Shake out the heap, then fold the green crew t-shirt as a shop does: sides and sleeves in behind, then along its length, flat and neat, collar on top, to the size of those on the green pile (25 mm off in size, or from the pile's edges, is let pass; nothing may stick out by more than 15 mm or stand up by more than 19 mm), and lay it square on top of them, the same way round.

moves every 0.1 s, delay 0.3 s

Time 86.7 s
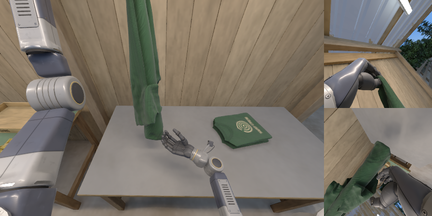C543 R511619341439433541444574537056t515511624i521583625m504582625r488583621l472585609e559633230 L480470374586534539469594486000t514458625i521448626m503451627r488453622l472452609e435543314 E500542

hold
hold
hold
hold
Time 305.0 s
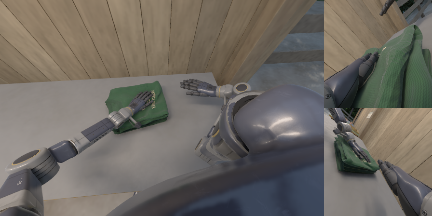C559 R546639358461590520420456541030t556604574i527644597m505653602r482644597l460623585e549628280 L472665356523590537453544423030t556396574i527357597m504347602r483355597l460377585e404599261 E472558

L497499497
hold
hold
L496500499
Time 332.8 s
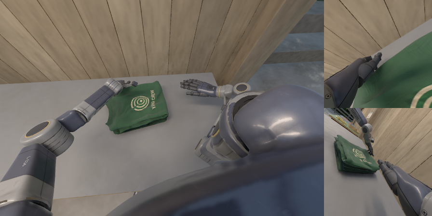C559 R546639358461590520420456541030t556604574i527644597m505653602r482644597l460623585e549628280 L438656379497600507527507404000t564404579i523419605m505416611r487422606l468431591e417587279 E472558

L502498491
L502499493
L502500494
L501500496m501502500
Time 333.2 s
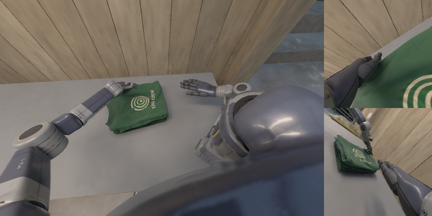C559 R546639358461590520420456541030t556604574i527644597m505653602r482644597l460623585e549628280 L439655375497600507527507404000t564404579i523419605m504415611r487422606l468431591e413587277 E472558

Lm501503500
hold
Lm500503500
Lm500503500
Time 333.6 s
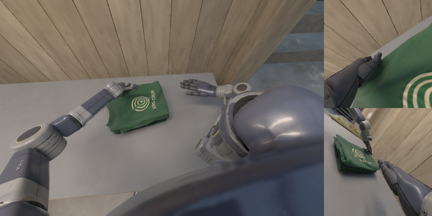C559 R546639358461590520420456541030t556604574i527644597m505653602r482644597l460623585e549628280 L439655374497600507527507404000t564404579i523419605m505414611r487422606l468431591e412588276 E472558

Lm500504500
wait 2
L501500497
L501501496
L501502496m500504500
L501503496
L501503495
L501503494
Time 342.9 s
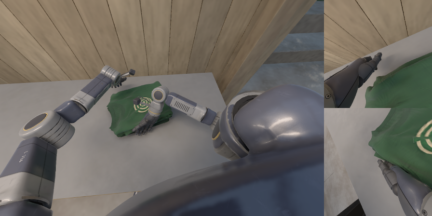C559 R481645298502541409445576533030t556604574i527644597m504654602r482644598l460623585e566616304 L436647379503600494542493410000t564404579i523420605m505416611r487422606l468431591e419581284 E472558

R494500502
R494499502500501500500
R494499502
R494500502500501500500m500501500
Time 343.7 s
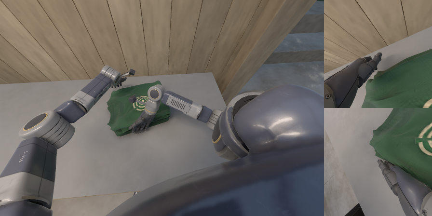C559 R476645300499541409446577535030t556604574i527644597m504654601r482645598l460623585e563615307 L436647378503600494542493410000t564404579i523420605m505416611r487422606l468431591e419581283 E472558

R497500500r500501498
Rr500501499
hold
hold
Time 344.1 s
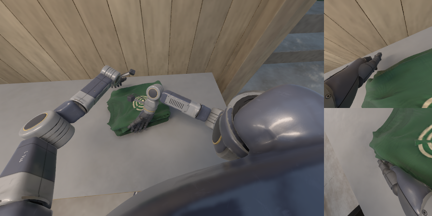C559 R474645301498541409446577536030t556604574i527643597m504653603r482645598l460623585e562615309 L436647379503600494542493410000t564404579i523420605m505416611r487422606l468431591e419581284 E472558

R500499499500501500500m500501498
Rr500499500
hold
Rm500501498
R500500500
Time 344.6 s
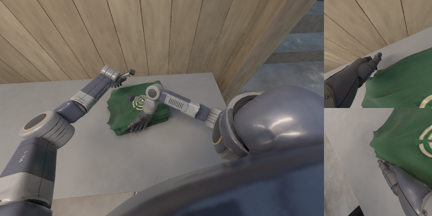C559 R473644301497541409447577536030t556604574i527643597m504653602r482646597l460623585e561615309 L436647378503600494542493410000t564404579i523420605m505416611r487422606l468431591e419581283 E472558

hold
hold
Rm500502497 L500500500
Rm500503497 L500500503
L501500505501501501500
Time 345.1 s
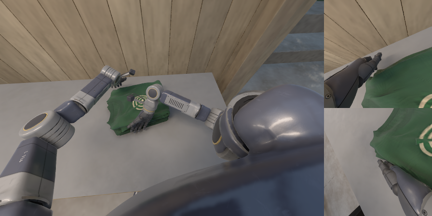C559 R473644301497541409447577536029t556604574i527643597m505652603r482645597l460623585e561615309 L436647379503600494542493410000t564404579i523420605m505416611r487422606l468431591e419581284 E472558

L502500506502502501500
L503500507502503501500
L502501507502502501500
Rm499501499 L502502506503502501500
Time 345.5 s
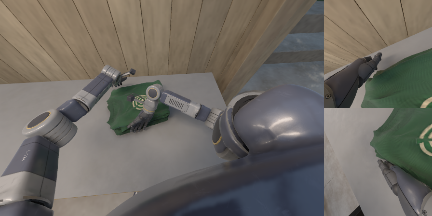C559 R473645301497541409447577536030t556604574i527643597m505654601r482645597l460623585e561615309 L436647380502600495541494409000t564404579i523420605m505416611r487422606l468431591e421581284 E472558

L501502504503503501500
L501503502502503501500
Rm499500500 L501503500502503500500
L501504498502503500500
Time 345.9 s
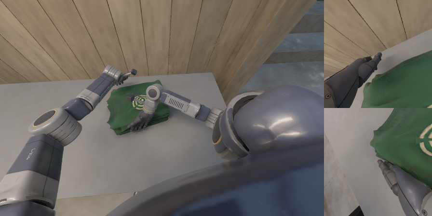C559 R473645301497541409447577536030t556604574i527643597m505654601r482645597l460623585e561615309 L437648384500600498538498407000t564404579i523420605m505416611r487422606l468431591e424581286 E472558

Rm499499500 L500505498502503501500
Rm500499501 L500506497502503501500
L499507497501502500500
L499506497501502500500
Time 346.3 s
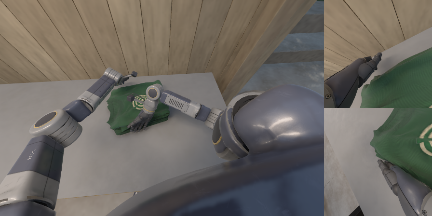C559 R473645301497541409447577536030t556604574i527643597m504654601r482645597l460623585e561615308 L437650385500600501533501406000t564404579i523420605m505416611r487422606l468431591e424582285 E472558

L501505495501502500500
L502504492
L503503490501501500500
L502501489
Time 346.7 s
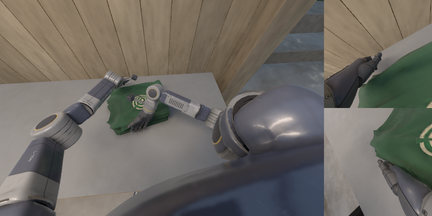C559 R473645301497541409447577536030t556604574i527643597m504654602r482645597l460623585e561615308 L437653384499600502530503405000t564404579i523420605m505416611r487422606l468431591e424584284 E472558

L503499489
L503498489
L503497489e492499497
L502497490
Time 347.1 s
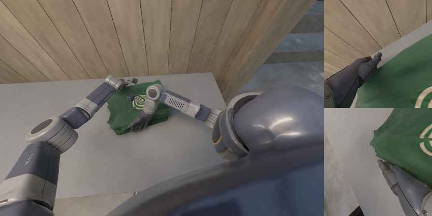C559 R473645301497541409447577536030t556604574i527643597m504654602r482645597l460623585e561615308 L438655381499600504529504404000t564404579i523420605m505416611r487422606l468431591e420586281 E472558

L502496490
L503498490
L503499491
L502499494
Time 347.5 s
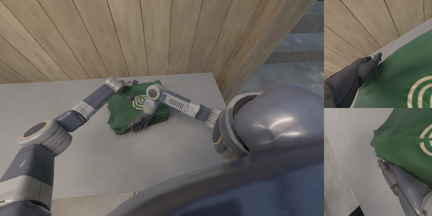C559 R473645301497541409447577536030t556604574i527643597m504654602r482645597l460623585e561615308 L440654377499600503529504404000t564404579i523420605m505415611r487422606l468431591e416586279 E472558

L501499496
L500500497
hold
hold
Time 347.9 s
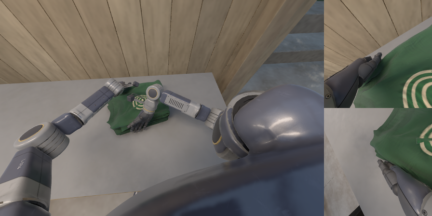C559 R473645301497541409447577536030t556604574i527643597m504654602r482645597l460623585e561615309 L441653374499600503529504404000t564404579i523420605m505415611r487422606l468431591e414587277 E472558

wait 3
L500501498m500501501
L500502498
L500502499
L500503499
hold
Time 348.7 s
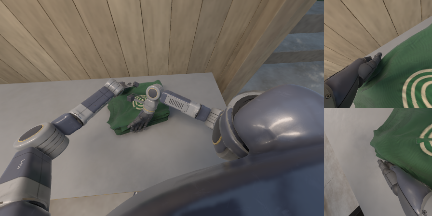C559 R473645301497541409447577536030t556604574i527643597m504654602r482645597l460623585e561615309 L441654373499600503529503404000t564404579i523420605m505416611r487422606l468431591e413588277 E472558

L501502497
L501502495
L501502493
L502503493
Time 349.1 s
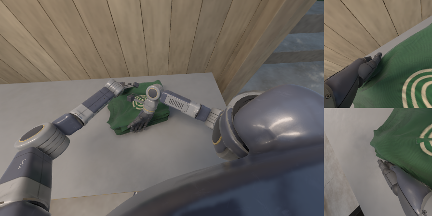C559 R473645301497541409447577536030t556604574i527643597m504654602r482645597l460623585e561615309 L441654374499600504529504404000t564404579i523420605m505416611r487422606l468431591e414588277 E472558

L502503493
L502503492
L502503492
L502503493m500503501
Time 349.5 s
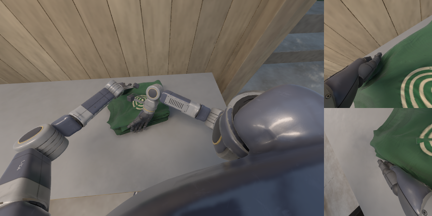C559 R473645301497541409447577536030t556604574i527643597m504654602r482645597l460623585e561615309 L441654373499600504529504404000t564404579i523420605m505415611r487422606l468431591e413588276 E472558

L502503493
L502503493m500504501r500500499
L502503492
L502503492
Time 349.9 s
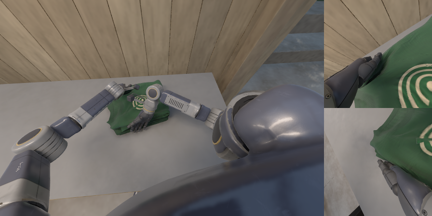C559 R473645301497541409447577536030t556604574i527643597m504654602r482645597l460623585e561615309 L442654371499600504529504404000t564404579i523420605m505414611r487422606l468431591e412589275 E472558

L502503492m500504500
L502503492r500500501
L502503493
L502503493
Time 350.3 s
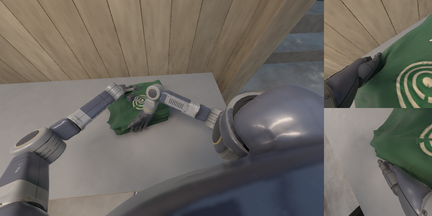C559 R473645301497541409447577536030t556604574i527643597m504654602r482645597l460623585e561615309 L442654369499600504529505404000t564404579i523420605m505415611r487422605l468431591e411590274 E472558

L502503494
Lm500503501
L501502496
hold
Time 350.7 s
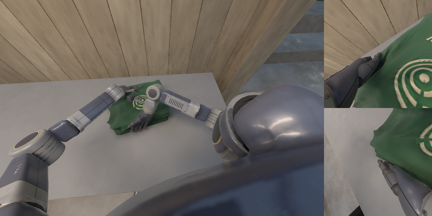C559 R473645301497541409447577536030t556604574i527643597m504654602r482645597l460623585e561615309 L443654367499600504529504404000t564404579i523420605m505416611r487422606l468431591e410591273 E472558

hold
Lm500503501
hold
hold
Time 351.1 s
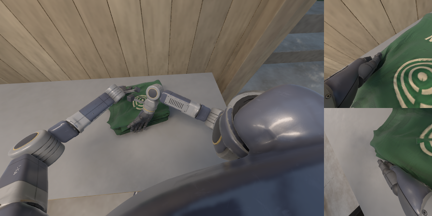C559 R473645301497541409447577536030t556604574i527643597m504654602r482645597l460623585e561615309 L443654366499600504529504404000t564404579i523420605m505416611r487422606l468431591e409591272 E472558

L501501497
L501498497
L500495498
L500492498499500500500
L502492500
L503494503m500498500
L506496507m500497499
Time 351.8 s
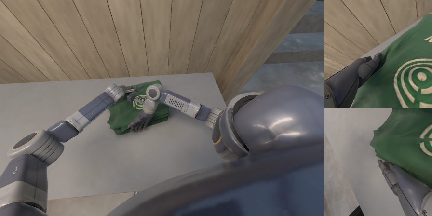C559 R473645301497541409447577536030t556604574i527643597m504654602r482645597l460623585e561615309 L443653366499600503529503404000t564404579i523420605m505418612r487422606l468431591e409590272 E472558

L508497510
L509497511
L510498511
L511499510
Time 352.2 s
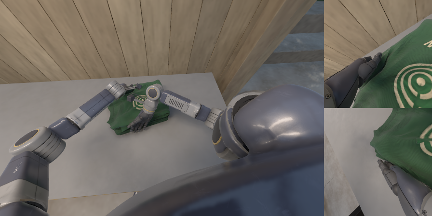C559 R473645301497541409447577536030t556604574i527643597m504654602r482645597l460623585e562615309 L445651368499600503529503404000t564404579i523420605m505417611r487422606l468431591e411589274 E472558

L511500509
L510500508500499500500
L510501507
L508502505
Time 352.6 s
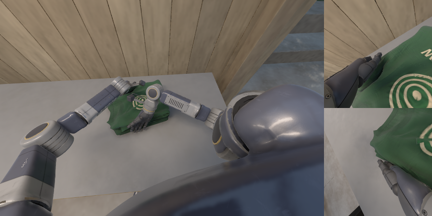C559 R473645301497541409447577536030t556604574i527643597m504654602r482645597l460623585e561615309 L449651373499600502529503404000t564404579i523420605m505416611r487422606l468431591e416588279 E472558

L505504502
L502504500
L501505499e502498501
hold
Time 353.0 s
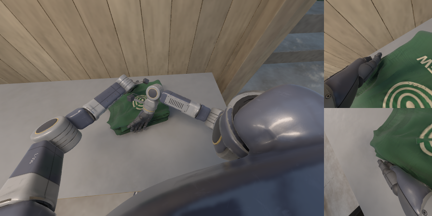C559 R473645301497541409447577536030t556604574i527643597m504654602r482645597l460623585e561615308 L453652377499600502529502404000t564404579i523420605m505416611r487422606l468431591e422587282 E472558

hold
hold
hold
L500500498
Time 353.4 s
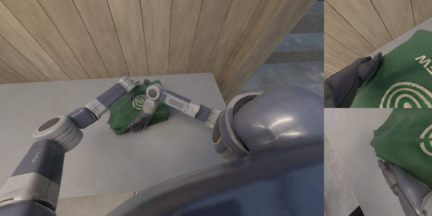C559 R473644301497541409447577536030t556604574i527643597m504654602r482645597l460623585e561615309 L454653377499600502530503404000t564404579i523420605m505416611r487422606l468431591e423586283 E472558

L500501498
L500502499
L500502499
L500502498
L500502498m500500501
L500503498i501500500
L501503496
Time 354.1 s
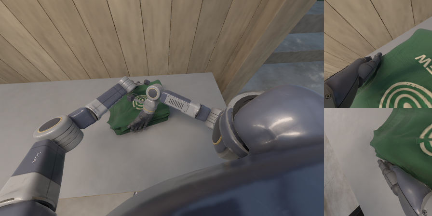C559 R473644301497541409447577536030t556604574i527643597m504654602r482645597l460623585e561615309 L454654377499600502530503405000t564404579i523420605m505416610r487422606l468431591e424587283 E472558

L501502494
L502502493
L502503493
L501503492m501502502
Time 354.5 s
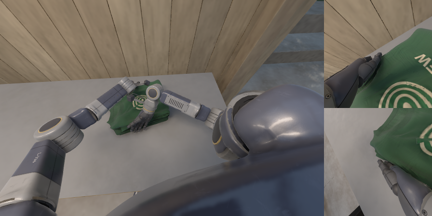C559 R473645301497541409447577536030t556604574i527643597m504654602r482645597l460623585e561615309 L454654377498600503529503405000t564404579i523419605m505416610r487422606l468431591e423587283 E472558

L501502492
L502503492i499500500
L502503492m500504501
L502504492
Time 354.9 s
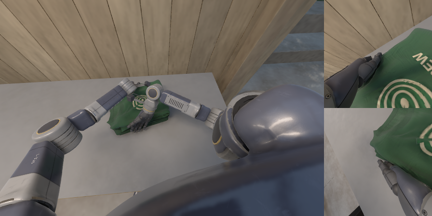C559 R473645301497541409447577536030t556604574i527643597m504654602r482645597l460623585e561615309 L455654375498600503529504404000t564404579i523419605m505414611r487422606l468431591e422588282 E472558

L501504492m500505500
L501504492
L502503492i501500500m499505500
L502503492
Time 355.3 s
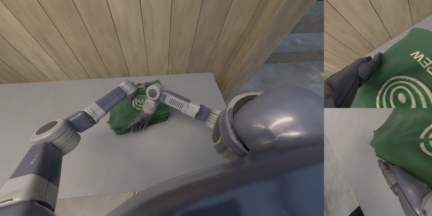C559 R473645301497541409447577536030t556604574i527643597m504654602r482645597l460623585e561615309 L455654373498600504529504404000t564404579i523419605m505414611r487422606l468431591e421588281 E472558

L501503492
L501503492
L501503493m500503501
hold
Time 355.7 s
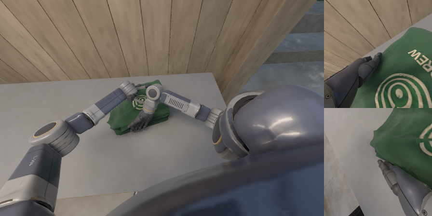C559 R473645301497541409447577536030t556604574i527643597m504654602r482645597l460623585e561615309 L456654371498600503529504404000t564404579i523419605m505416611r487422606l468431591e420589280 E472558

Li499501500
hold
hold
hold
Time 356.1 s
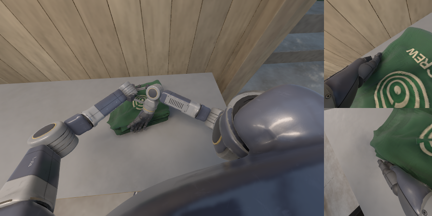C559 R473644301497541409447577536030t556604574i527643597m504654602r482645597l460623585e561615309 L456654370498600503529504404000t564404579i523420605m505416611r487422606l468431591e419590279 E472558

Lm500503502
hold
Li501500500
Lm501503501
hold
hold
hold
Lm500502501
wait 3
L501500497
L500496497499501499500
L500492499m499502500
L499489502
L497489507500500499500m500499499
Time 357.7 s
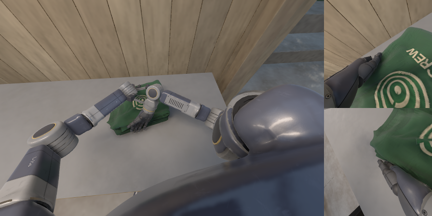C559 R473644301497541409447577536030t556604574i527643597m504654602r482645597l460623585e561615309 L456654370498600503529503405000t564404579i523420605m505416611r487422606l468431591e419590279 E472558

L493492512
L490495516m500498500
L488495518m500499500
L487495517499499500500
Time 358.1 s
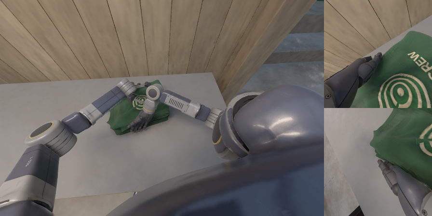C559 R473644301497541409447577536030t556604574i527643597m504653602r482645597l460623585e561615309 L456650371499600502529503404000t564404579i523420605m504418611r487422606l468431591e418588280 E472558

L486495515498497499500
L486495513498496499500
L486495511498496499500
L484495511497495499500
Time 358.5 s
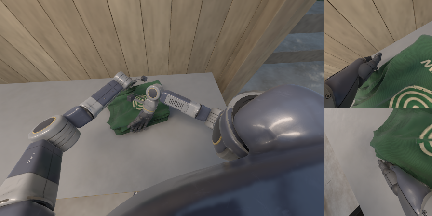C559 R473644301497541409447577536030t556604574i527643597m504653602r482645597l460623585e561615309 L451649379500600501529501404000t564404579i523420605m505416611r487422606l468431591e422585283 E472558

L483496510497495499500
L484496508497496499500
L486496506498496499500
L489496504499497500500
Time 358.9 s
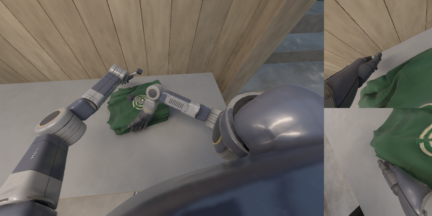C559 R473644301497541409447577536030t556604574i527643597m504653602r482645597l460623585e561615309 L444647385502600497536496407000t564404579i523420605m505416611r487422606l468431591e428581287 E472558

L492497501499498500500
L496498499
hold
hold
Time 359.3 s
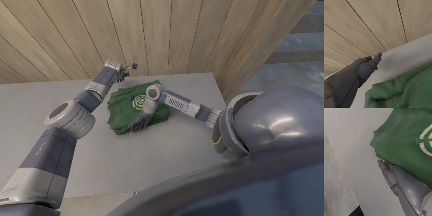C559 R473644301497541409447577536030t556604574i527643597m504653602r482645597l460623585e561615308 L438646388503600493541492409000t564404579i523420605m505416611r487422606l468431591e436577290 E472558

hold
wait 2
L500498496
hold
L499499497
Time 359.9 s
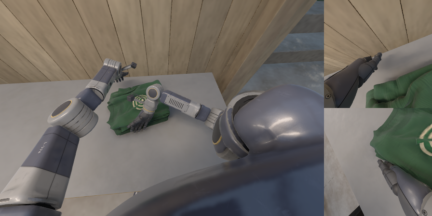C559 R473644301497541409447577536030t556604574i527643597m504653602r482645597l460623585e561615308 L437645389504600493541492409000t564404579i523420605m505416611r487422606l468431591e438576291 E472558

hold
hold
hold
hold
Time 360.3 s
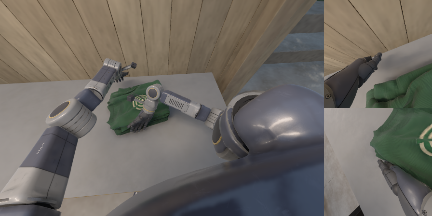C559 R473644301497541409447577536030t556604574i527643597m504653602r482645597l460623585e561615308 L437645388504600493541492409000t564404579i523420605m505416611r487422606l468431591e437576291 E472558

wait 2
L500499496
L499500493501501500500
L498501491502502501500
L499502489502502501500e478507491
L500502487503503501500e476507491
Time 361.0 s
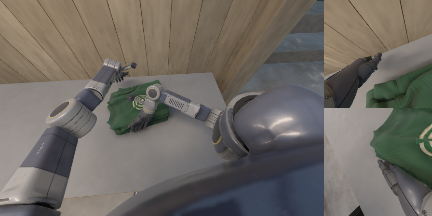C559 R473644301497541409447577536030t556604574i527643597m504653602r482645597l460623585e561615308 L437645388504600493541492409000t564404579i523420605m505416611r487422606l468431591e436576290 E472558

L501503486503503501500
L501503485503503501500
L500503486503503501500
L500504486502503501500
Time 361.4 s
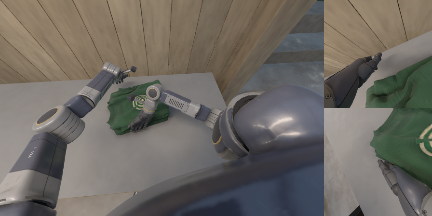C559 R473644301497541409447577536030t556604574i527643597m504653602r482645597l460623585e561615308 L437646384502600496538496408000t564404579i523420605m505416611r487422606l468431591e425580286 E472558

L501504485502503501500
L502505485502503500500
L502505486502503500500
L502505489501503500500
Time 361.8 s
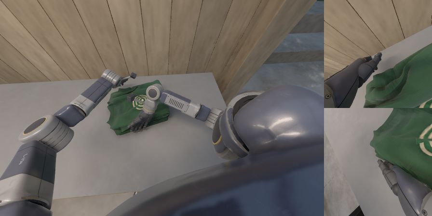C559 R473645301497541409447577536030t556604574i527643597m504653602r482645597l460623585e561615308 L437648379500600500534500406000t564404579i523420605m505416611r487422606l468431591e417584281 E472558

L502505492
L501505495500501500500
L500505497
hold
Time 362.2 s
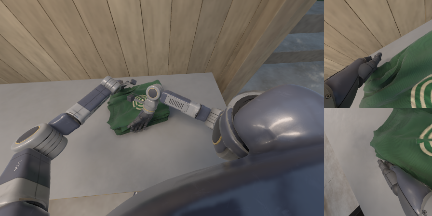C559 R473645301497541409447577536030t556604574i527643597m504653602r482645597l460623585e562615309 L438651374499600503530503405000t564404579i523420605m505416611r487422606l468431591e412588276 E472558

hold
hold
hold
hold
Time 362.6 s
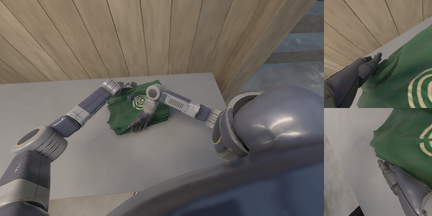C559 R473645301497541409447577536030t556604574i527643597m504653602r482645597l460623585e561615309 L438653373499600503529503404000t564404579i523420605m505416611r487422606l468431591e412589275 E472558

L500499501
hold
hold
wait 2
L500500499
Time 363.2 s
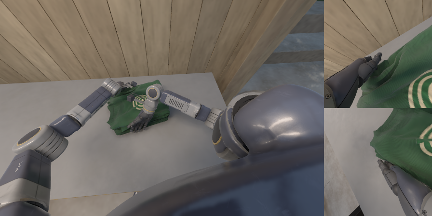C559 R473645301497541409447577536030t556604574i527643597m504653602r482645597l460623585e561615309 L438653373499600503529503404000t564404579i523420605m505416611r487422606l468431591e412589275 E472558

L500501499
L500502499
L500502498
L500502498
L500502499
L501503498
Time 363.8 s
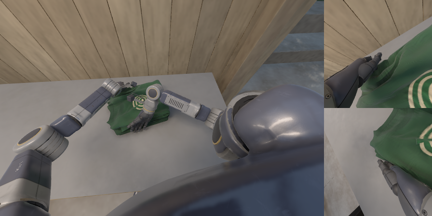C559 R473645301497541409447577536030t556604574i527643597m504653602r482645597l460623585e561615309 L438653373500600503529503404000t564404579i523420605m505416611r487422606l468431591e412589275 E472558

L501503496
L501503494500500500500m500499501
L501503493
L501502493
